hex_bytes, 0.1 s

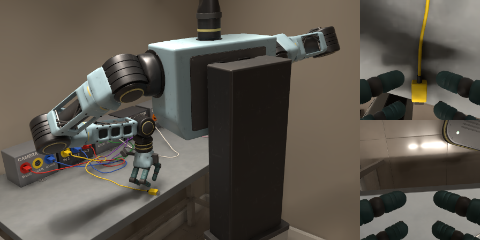R 238 500 1359, 0 100 0, -69 0 -73, 24, tips 19 -20 109, 19 20 109, -19 20 109, -19 -20 109. L -139 611 1071, 0 100 -1, 37 1 93, 28, tips 19 22 109, 19 -22 109, -19 -23 109, -19 22 109. Base. Camera 641, -1 33 94, 100 4 0

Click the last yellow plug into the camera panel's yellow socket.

800800800800800800C79800800800800800800800800800800800800802802864800800800CAF8007BF80180084180180083E7FB8007BF801800800800
